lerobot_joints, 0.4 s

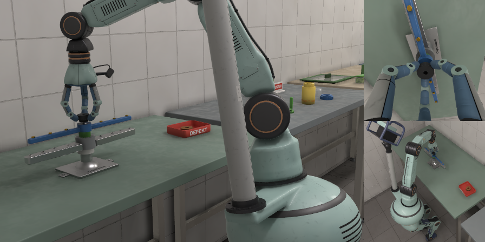R joints -32 13 91 -6 67 -102, 408 247 158, 1 0 -100, -72 69 -1, 27, tips 0 -19 146, 20 11 146, -19 13 145. Torso joints 190. Base. Camera -616 960 415, 65 -72 -22, -74 -67 -2
{"j1.pos": -32.2, "j2.pos": 12.6, "j3.pos": 91.0, "j4.pos": -6.4, "j5.pos": 66.9, "j6.pos": -101.8, "grip.pos": 19, "thumb_x.pos": 0.0, "thumb_y.pos": -19.2, "thumb_z.pos": 146.0, "index_x.pos": 20.4, "index_y.pos": 10.8, "index_z.pos": 146.1, "middle_x.pos": -19.2, "middle_y.pos": 12.6, "middle_z.pos": 145.4, "t1.pos": 189.9, "forward.pos": 0.0, "left.pos": 0.0, "turn_left.pos": 0.0}

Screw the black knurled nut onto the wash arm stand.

{"j1.pos": -32.3, "j2.pos": 13.0, "j3.pos": 90.6, "j4.pos": -6.6, "j5.pos": 67.1, "j6.pos": -49.7, "grip.pos": 9, "thumb_x.pos": 0.0, "thumb_y.pos": -7.4, "thumb_z.pos": 141.0, "index_x.pos": 3.6, "index_y.pos": 3.2, "index_z.pos": 138.1, "middle_x.pos": -6.5, "middle_y.pos": 3.3, "middle_z.pos": 138.7, "t1.pos": 189.9, "forward.pos": 0.1, "left.pos": 0.0, "turn_left.pos": 0.0}
